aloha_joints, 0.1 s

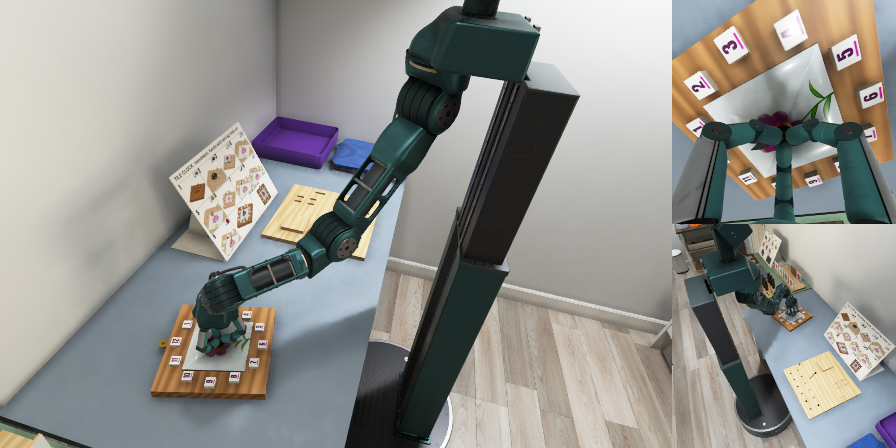R joints -49 32 57 -40 -91 -89, 445 306 39, 1 0 -100, -73 68 -1, 7, tips 0 -12 136, 10 6 136, -11 6 136. Torso joints 719. Base. Camera 118 841 857, 12 -79 -60, -97 -21 9
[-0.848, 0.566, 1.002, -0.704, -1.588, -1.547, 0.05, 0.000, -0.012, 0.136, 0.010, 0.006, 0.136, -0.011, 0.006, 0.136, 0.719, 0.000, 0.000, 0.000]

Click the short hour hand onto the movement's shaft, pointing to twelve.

[-0.847, 0.585, 0.921, -0.702, -1.544, -1.511, 0.00, 0.000, -0.003, 0.130, -0.004, 0.000, 0.125, 0.004, -0.005, 0.121, 0.718, 0.000, 0.000, 0.000]
